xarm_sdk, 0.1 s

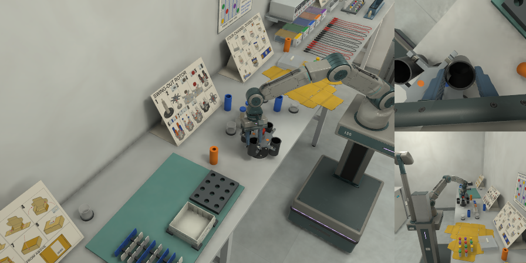R 570 -394 936, 13 17 -98, 78 -63 -1, 47. Base. Camera 1639 77 2083, -58 -43 -69, -59 81 -1
arm.set_servo_cartesian([570.0, -393.9, 936.0, -179.6, -12.0, 50.9])
arm.set_gripper_position(364)
base.move(0.0, 0.0, 0.0)

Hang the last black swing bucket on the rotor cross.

arm.set_servo_cartesian([570.1, -393.9, 923.8, -179.7, -12.0, 50.9])
arm.set_gripper_position(315)
base.move(-0.2, 0.0, 0.0)
